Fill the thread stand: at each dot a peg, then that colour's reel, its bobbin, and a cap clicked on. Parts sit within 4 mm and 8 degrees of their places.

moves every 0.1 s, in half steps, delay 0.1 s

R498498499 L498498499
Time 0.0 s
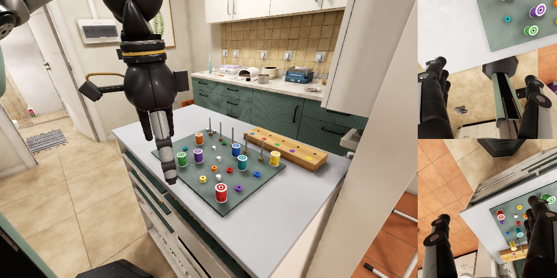C529 R479545322500600500468500595126t500425645i523574647m500574647r477574647e470447254 L439540420499600500533500406126t500576645i523426647m500426647r477426647e385445465

Li500498499r500498499
Li500490495r500490495
Li500486493r500486493
Li500480489r500480489
Li500485491r500485491
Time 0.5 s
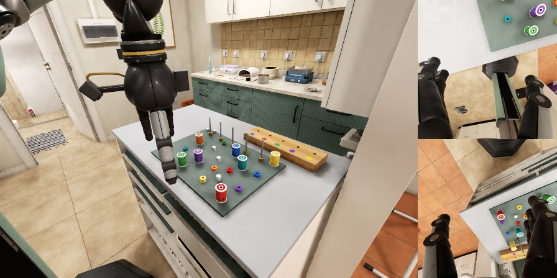C529 R479545322500600500468500595126t500425645i523574647m500574647r477574647e470447254 L439540420499600500533500406126t500576645i523416642m500426647r477416642e385445465

Li500487491r500487491
Li500491492r500491492
hold
hold
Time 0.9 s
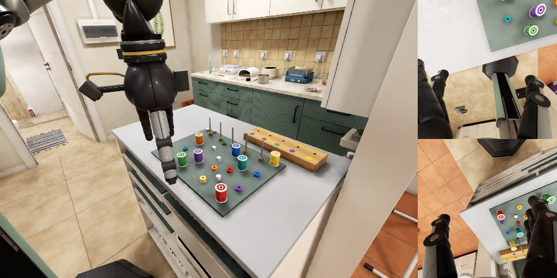C529 R479545322500600500468500595126t500425645i523574647m500574647r477574647e470447254 L439540420499600500533500406126t500576645i523400631m500426647r477400631e385445465

L497500501500490500500t500496500m500504500
L500500506498476504500t500493500m500508500
L501502513498466506500t500490500m500510500
L502504520498464504500t500489500m500510500
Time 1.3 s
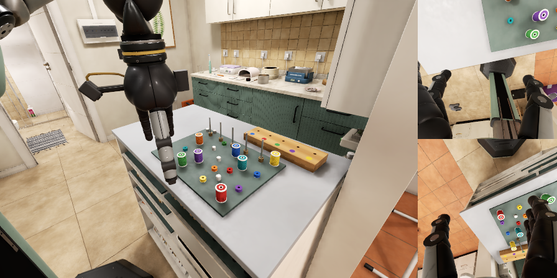C529 R479545322500600500468500595126t500425645i523574647m500574647r477574647e470447254 L439540421497600499544500410121t500571645i523398629m500432647r477398629e385445465

L504506526497464503500t500491500m500510500
L504506532497464503500t500492500m500511500
L503508534496464505500t500494500m500511500
L503508534496464505500t500494500m500511500
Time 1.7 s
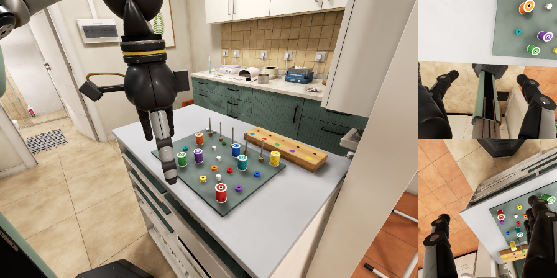C529 R479545322500600500468500595126t500425645i523574647m500574647r477574647e470447254 L440542427495600496567500426098t500560646i523398629m500445647r477398629e384448467

L505506535497464503500t500494499m500511500e491510507
L505506535497464503500t500493499m500511500e491508507
L504506532497464503500t500492499m500512500
L504508532497464503500t500491500m500512500
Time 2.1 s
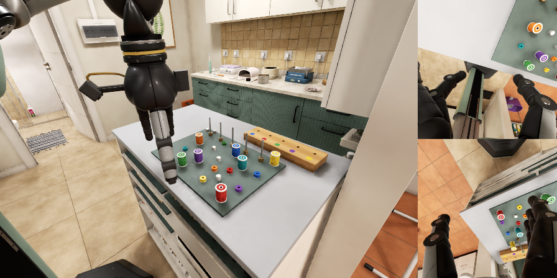C529 R479545322500600500468500595126t500425645i523574647m500574647r477574647e470447254 L442544434494599492583500444080t500554645i523398629m500456647r477398629e381451469

L504508532496466500500t500491500m500512500
L505506535496466500500t500491500m500512500
L505506535496464500500t500491500m500512500
L503508534496464500500t500491500m500512500
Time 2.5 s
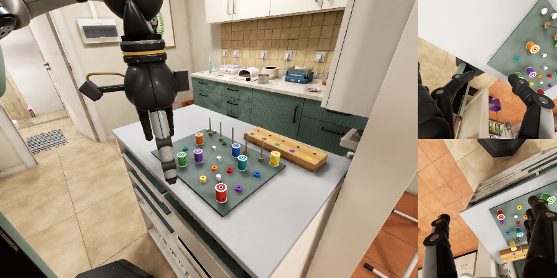C529 R479545322500600500468500595126t500425645i523574647m500574647r477574647e470447254 L444546442496599486596500471055t500544645i523398629m500472647r477398629e378455471

L504508532496464500500t500490500m500506500
L504506532496464500500t500489500m500506500
L504506532496464500500t500488500m500504500
L503506534496464500500t500488500
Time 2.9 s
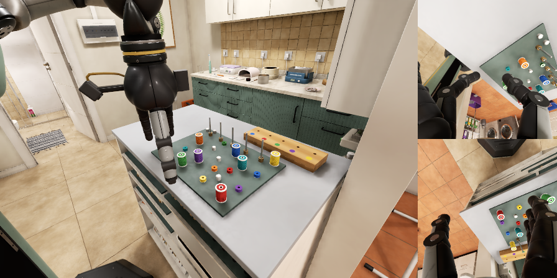C529 R479545322500600500468500595126t500425645i523574647m500574647r477574647e470447254 L445548450499598482600500498035t500533645i523398629m500481647r477398629e374459473

L503506534494464500500t500487500e490510504
L504506532494464498500t500497499i500500501m500506498r500500501e485508505
L504506532496464498500t500491496i500501502m500517493r500501502
L504506532496466498500t500498500i500500501m500499500r500500501
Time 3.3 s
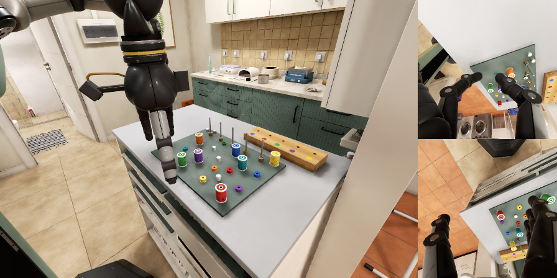C529 R479545322500600500468500595126t500425645i523574647m500574647r477574647e470447254 L446550457504598478597501522021t500523645i523397628m500484647r477397628e370461475

L504508532495464496500t500499500m500499501
L504508532495464496500t500493498i500502502m500505498r500502502
L503508534496464498500t500501501i500499499m500495502r500499499
L505508530497464497500t500501501m500496501
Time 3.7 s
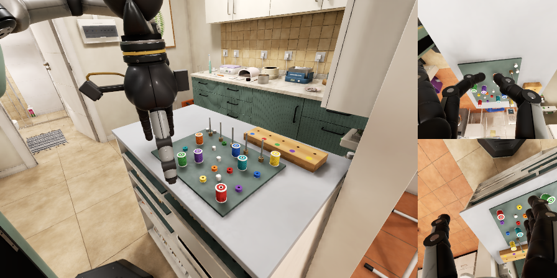C529 R479545322500600500468500595126t500425645i523574647m500574647r477574647e470447254 L448552465513597477586501550009t500518643i523399631m500491644r477399631e366465476

L505508530495464496500t500501502m500492503
L503508529495464496500m500496501
L503508529497464497500
L503512529498464495500t500499500
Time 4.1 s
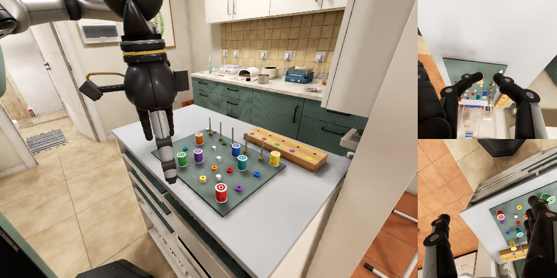C529 R479545322500600500468500595126t500425645i523574647m500574647r477574647e470447254 L449554472521595479569501572017t500519645i523399630m500484647r477399630e362468477

L502512527498464495500
L502512520498464495500
L502510512497472497500
L500510504499486497500
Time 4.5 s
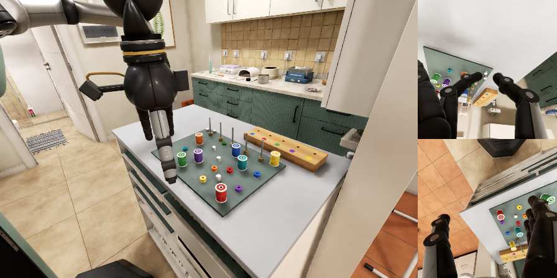C529 R479545322500600500468500595126t500425645i523574647m500574647r477574647e470447254 L450557478528594483550500586017t500519645i523399630m500484647r477399630e358472478

L499504502
hold
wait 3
L498498495
L498496495
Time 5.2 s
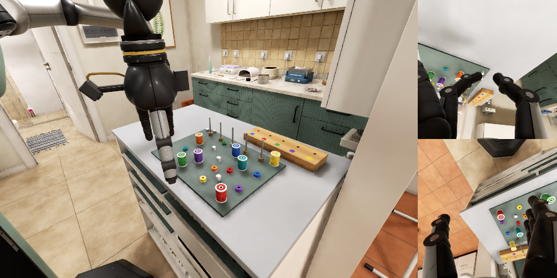C529 R479545322500600500468500595126t500425645i523574647m500574647r477574647e470447254 L450559479530594484545500589017t500519645i523399630m500484647r477399630e357473478

L498496495
hold
hold
hold
B503495501
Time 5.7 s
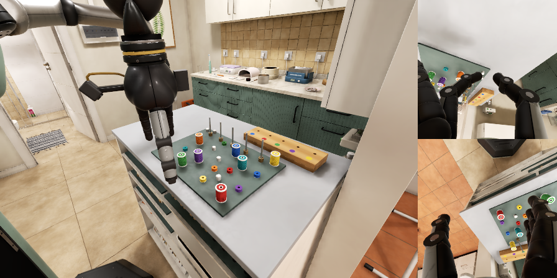C529 R479545322500600500468500595126t500425645i523574647m500574647r477574647e470447254 L450558478530594484545500589017t500519645i523399630m500484647r477399630e356473478

B509487503
B515477506
B521469508
B526461510
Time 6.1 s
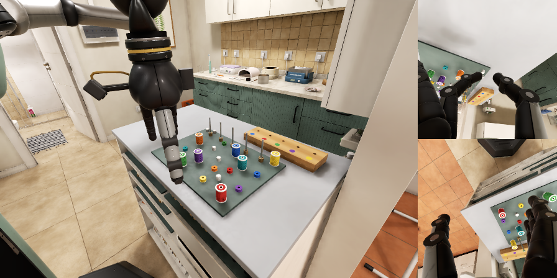C529 R483545320500600499467501594126t500425645i523574647m500574647r477574647e475447251 L453559476531594484544501590017t500519645i523399630m500484647r477399630e360473475

B530454511
B533450513
B535447514
B536446514
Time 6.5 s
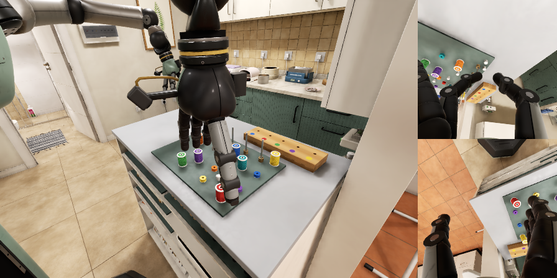C529 R503545310500600500464500593126t500425645i523574647m500574647r477574647e496447241 L468558465531594486541500591017t500519645i523399630m500484647r477399630e374473461

B536446513
B536447513
B533450513
B530455512
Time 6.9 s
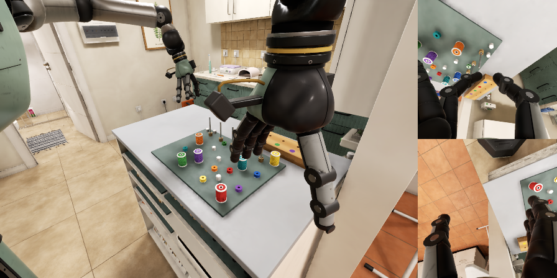C529 R526545299500600500460500592126t500425645i523574647m500574647r477574647e523447230 L485558453531594487537500593017t500519645i523399630m500484647r477399630e391473445

B526461510
B521468508
B515477506
B509486503
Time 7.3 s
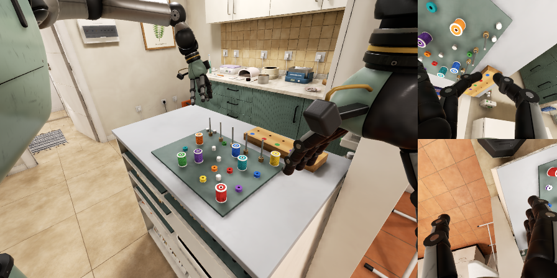C529 R545545291500600500457500590126t500425645i523574647m500574647r477574647e542447223 L498558443532594488534500594017t500519645i523399630m500484647r477399630e404473433

hold
hold
L495500501 B500500500
L495510501
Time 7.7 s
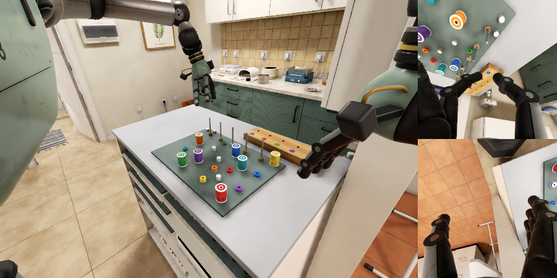C529 R548545290500600500456500590126t500425645i523574647m500574647r477574647e546447221 L501558442532594488534500594017t500519645i523399630m500484647r477399630e407473431

L497520498
L493534496500498500500
L485544498
L480550498
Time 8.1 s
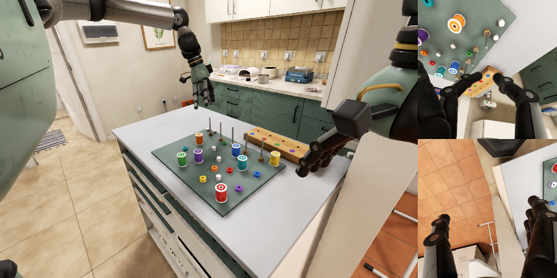C529 R548545290500600500456500590126t500425645i523574647m500574647r477574647e547447221 L499563442532594488533501594017t500519645i523399630m500484647r477399630e407474431

L482548499
L488538500501498498500
L497524498
L500510496
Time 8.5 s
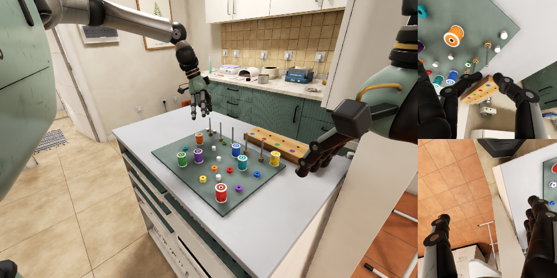C529 R548545290500600500456500590126t500425645i523574647m500574647r477574647e547447221 L496573443532594488533500595017t500519645i523399630m500484647r477399630e405478431

hold
hold
hold
L499514497
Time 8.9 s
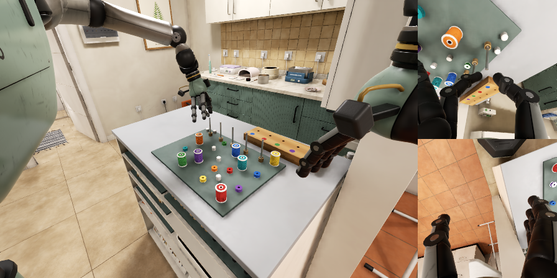C529 R548545290500600500456500590126t500425645i523574647m500574647r477574647e547447221 L496575442533594489532500595017t500519645i523399630m500484647r477399630e406478431

L500532496t500498500m500502500
L499532495t500495500m500505500
L500520496t500495500m500505500
L499508497t500495500m500505500
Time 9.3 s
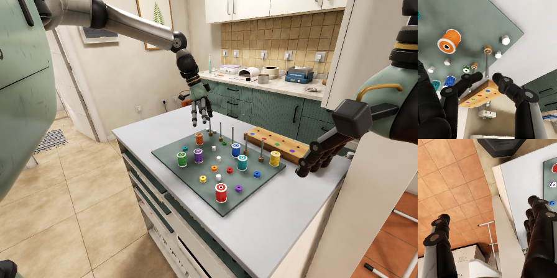C529 R548545290500600500456500590126t500425645i523574647m500574647r477574647e547447221 L496580442533594489532500595016t500518645i523399630m500484647r477399630e407480431

L499502497t500495500m500506500
Lt500495500m500505500
L498498496t500495500m500506500
Lt500498499i500499499m500504498r500499499
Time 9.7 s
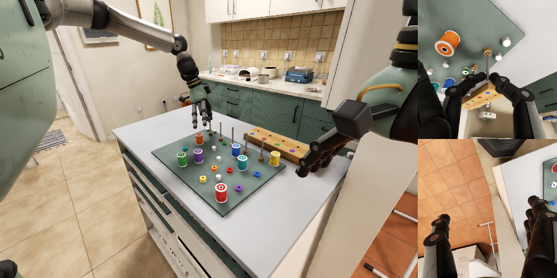C529 R548545290500600500456500590126t500425645i523574647m500574647r477574647e547447221 L496582442533594489532500595004t500512645i523399630m500490647r477399630e408480431

Lt500496497i500501500m500509495r500501500
L499496497t500492496i500504503m500513493r500504503
L499484497i500507505m500513494r500507505
L502470497i500506504r500506504
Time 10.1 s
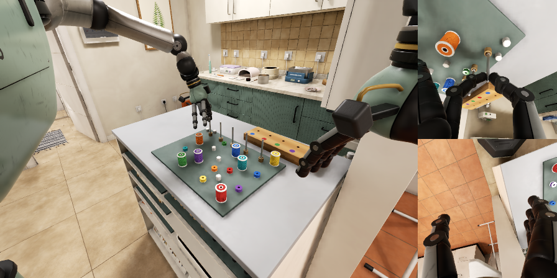C529 R548545290500600500456500590126t500425645i523574647m500574647r477574647e547447221 L496582442533594489532500595001t500511645i523402633m500492646r477402633e407480431

L512460495499500502500i500504503r500504503
L526454494e526478503
L555464492497500501500i500499499r500499499e555478504
L583478492497500501500e583484504
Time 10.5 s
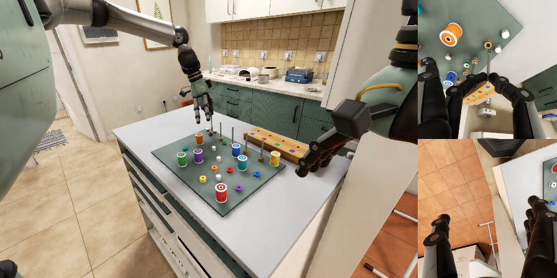C529 R548545290500600500456500590126t500425645i523574647m500574647r477574647e547447221 L499575442532594488532501595001t500511645i523412641m500492646r477412641e409478431

L594490489e600492498
L596490488497500501500e601492493
L592490488
L591490490
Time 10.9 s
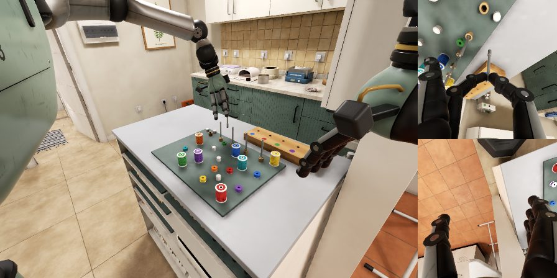C529 R548545290500600500456500590126t500425645i523574647m500574647r477574647e547447221 L518572440531594486532503595001t500511645i523415642m500492646r477415642e428475430

L588494488497500501500
L589492489i500496498r500496498
L579496490
L569500491500500500500
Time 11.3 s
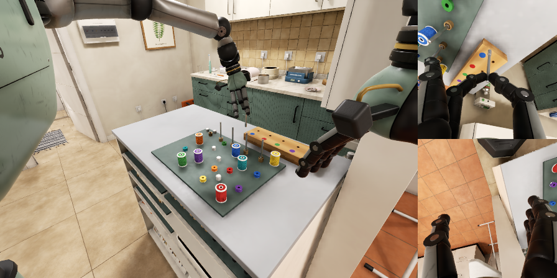C529 R548545290500600500456500590126t500425645i523574647m500574647r477574647e547447221 L538571438531594484532506594001t500511645i523415642m500492646r477415642e448476425

L545504494
L526506494
L509504496i500501500r500501500
hold
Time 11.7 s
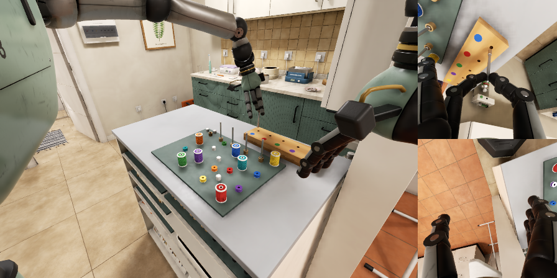C529 R548545290500600500456500590126t500425645i523574647m500574647r477574647e547447221 L550572437530594483532506594001t500511645i523411640m500492646r477411640e461478419

Li500502501r500502501
L498498499i500505502r500505502
hold
L498500499i500505503r500505503
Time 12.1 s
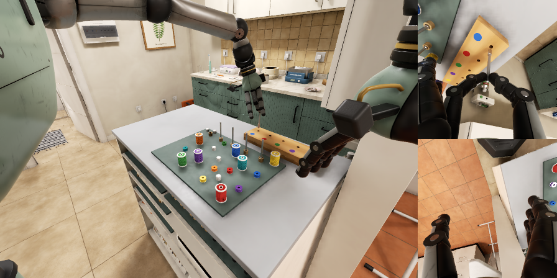C529 R548545290500600500456500590126t500425645i523574647m500574647r477574647e547447221 L550572437531594484532506594001t500511645i523413641m500492646r477413641e461478419

L497510498499500497500i500505503r500505503
L496520500500500496500
L496522500i500502501r500502501
L498516499
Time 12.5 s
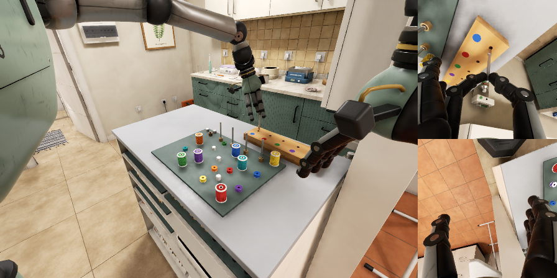C529 R548545290500600500456500590126t500425645i523574647m500574647r477574647e547447221 L550575437532593484532505594001t500511645i523420645m500492646r477420645e460480419

hold
hold
L498498496
hold
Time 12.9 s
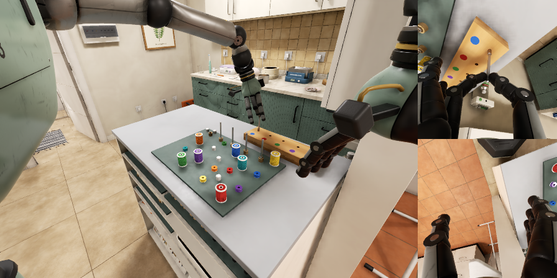C529 R548545290500600500456500590126t500425645i523574647m500574647r477574647e547447221 L550577437532593484532505594001t500511645i523421645m500492646r477421645e461481419

hold
hold
hold
L497498498
hold
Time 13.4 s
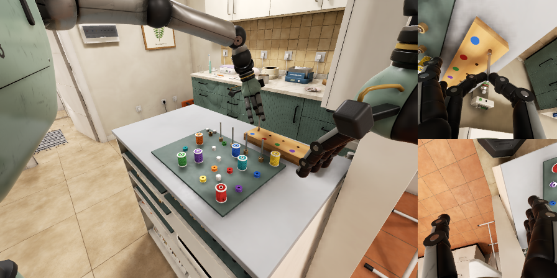C529 R548545290500600500456500590126t500425645i523574647m500574647r477574647e547447221 L550577437532593484532505594001t500511645i523421645m500492646r477421645e461481419

hold
hold
L498506499
L498514499
L497518498
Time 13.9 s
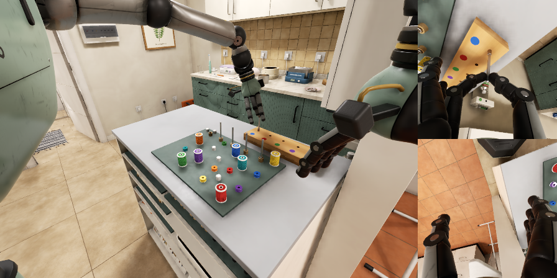C529 R548545290500600500456500590126t500425645i523574647m500574647r477574647e547447221 L550578437532593484532505594001t500511645i523421645m500492646r477421645e461482419

L498514496t500494497m500509496
L498508496t500498499m500503499
Lt500501500m500499500
L497500498
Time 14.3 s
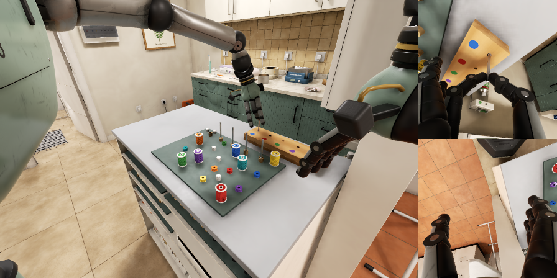C529 R548545290500600500456500590126t500425645i523574647m500574647r477574647e547447221 L550581437532593484532505594001t500511645i523421645m500492647r477421645e461484419

Lt500501500
Lt500502500m500499500
Lt500504500m500497500
Lt500507500i500492496m500493500r500492496
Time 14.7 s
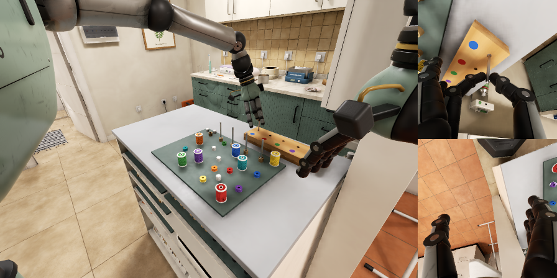C529 R548545290500600500456500590126t500425645i523574647m500574647r477574647e547447221 L550581437532593484532505594004t500513645i523421645m500490647r477421645e462484418

L497494498t500505500i500487492r500487492
L497480498i500487492r500487492
L491468495502500501500i500488492r500488492
L467466490503500499500i500488491r500488491
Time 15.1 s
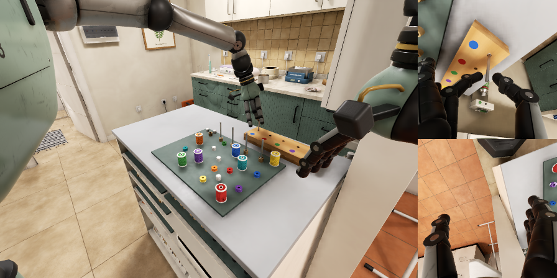C529 R548545290500600500456500590126t500425645i523574647m500574647r477574647e547447221 L550581437532593484532505594015t500518645i523412640m500485647r477412640e461483419

L437472485503500499500e432470535
L407480481
L393488478502500501500i500497497r500497497
L387494477r500497497
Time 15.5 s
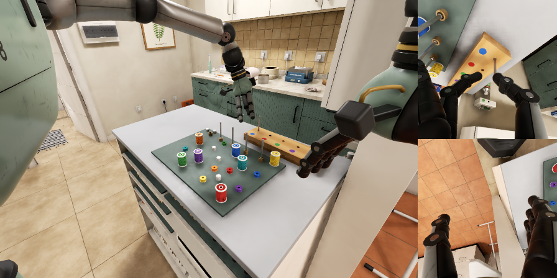C529 R548545290500600500456500590126t500425645i523574647m500574647r477574647e547447221 L541575435532593486532503595017t500518645i523400632m500483647r477400632e446477426

L394496476503500499500i500497497r500497497
L406500479i500496496r500496496
L421504480502500501500i500496496
L448510486r500497497e460498502
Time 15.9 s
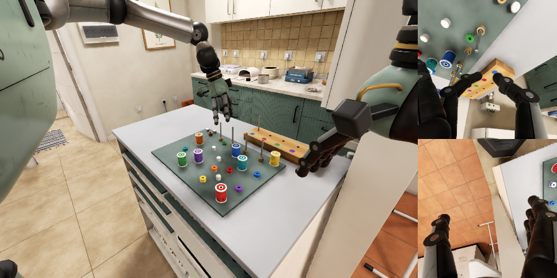C529 R548545290500600500456500590126t500425645i523574647m500574647r477574647e547447221 L515574431533594488532501595017t500518645i523400632m500483647r477400632e422477431

L471514490e487502499
L487510495e495502501
Lr500497498
hold
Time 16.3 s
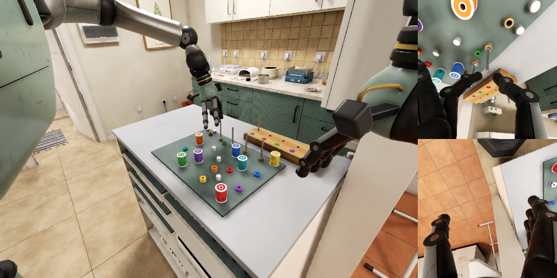C529 R548545290500600500456500590126t500425645i523574647m500574647r477574647e547447221 L507576429533594488532501595017t500518645i523400632m500483647r477400632e415478431

Lr500497497
L499500497
L500512496r500499499
L500524496t500498500i500497497m500503500
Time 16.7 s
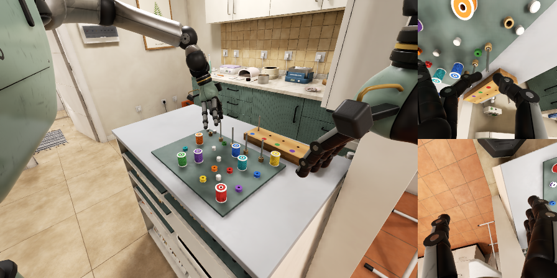C529 R548545290500600500456500590126t500425645i523574647m500574647r477574647e547447221 L507576429533594488532501595017t500518645i523400632m500483647r477398630e415478431

L499524497t500495500m500505500
L498516499m500505500
L497508498t500495500i500497497m500506500
L499502497t500495500m500506500
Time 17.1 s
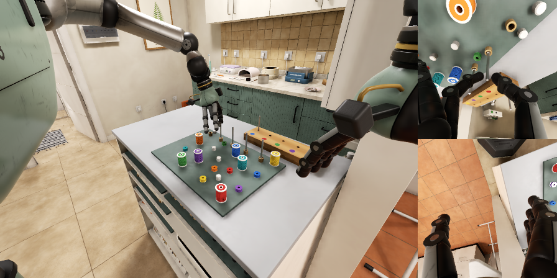C529 R548545290500600500456500590126t500425645i523574647m500574647r477574647e547447221 L507582429532594488532501595010t500515645i523401632m500487647r477397629e417479431

Lt500495500m500506500
Lt500495500m500506499
Lt500498499m500505498r500501501
Lt500496497i500499499m500509495r500504504
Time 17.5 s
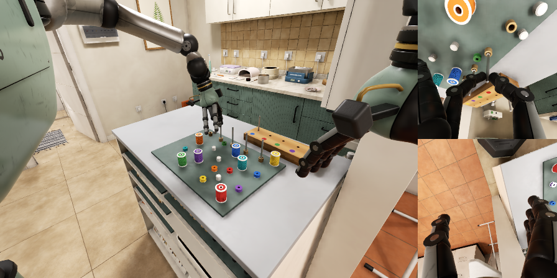C529 R548545290500600500456500590126t500425645i523574647m500574647r477574647e547447221 L507582429532594488532501595002t500511645i523401633m500491648r477397629e417480431

Lt500493496i500502502m500514493r500506505
Lt500492496i500505504r500506505
L499488497t500491497i500506504r500506505
L499472497i500506504r500506505
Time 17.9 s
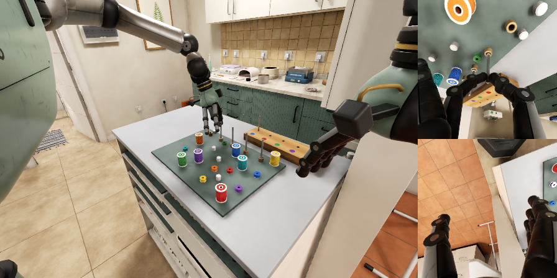C529 R548545290500600500456500590126t500425645i523574647m500574647r477574647e547447221 L507582429532594488532501595001t500511644i523403634m500493646r477402633e417480431

L511460497t500493497i500506504m500510495r500507505
L528454495499500502500t500496498i500506504m500506497r500505503
L560462493497500501500t500497499i500504502m500505498r500501500
L590476492497500501500i500501500r500501500
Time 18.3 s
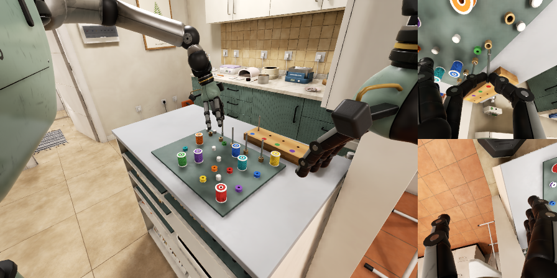C529 R548545290500600500456500590126t500425645i523574647m500574647r477574647e547447221 L510575429532594488532501595001t500511645i523411640m500492646r477410639e418477431

L604486491r500502501e610488485
L609488491499500502500i500499499r500503502e618490475
L607490490497500501500e616500467
L607490490e612506461
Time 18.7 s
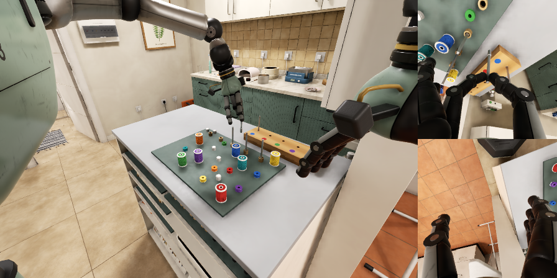C529 R548545290500600500456500590126t500425645i523574647m500574647r477574647e547447221 L532572427531594486532504595001t500511645i523413640m500492647r477412640e439475428

L597494491498500499500t500496498m500507497e607510453
L586494491498500499500
L564502493t500495498i500501501m500508497r500501501
L541508496500500500500t500497499m500506498r500501500
